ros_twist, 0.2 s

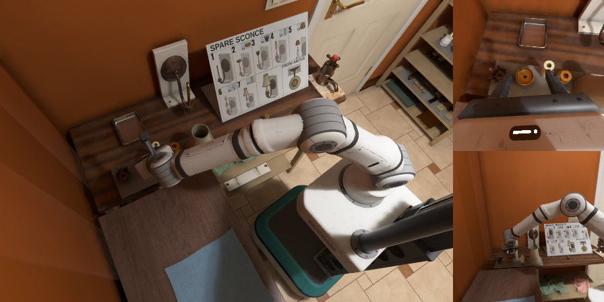R 543 549 117, 66 2 -75, 5 -100 2, 68. Base. Camera 111 641 962, 32 -33 -89, -60 -79 7

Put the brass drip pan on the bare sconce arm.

twist: {linear: {x: 0.022, y: 0.043, z: -0.120}, angular: {x: 0.01, y: 0.05, z: -0.03}}
gripper: {position: 0.068}
cmd_vel: {linear: {x: 0.000, y: 0.000}, angular: {z: 0.00}}
